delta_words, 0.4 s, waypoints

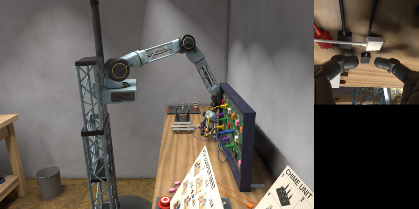R 309 737 1729, -41 90 -14, 19 -6 -98, 30, tips 0 -28 158, 30 124 157, 0 25 160, -30 122 159. Base. Camera 753, -1 28 96, 100 5 0

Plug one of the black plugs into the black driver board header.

R left 3 down 11 tipaway 0 open 1t500500500i500500500m500500500r500504496 B500500500
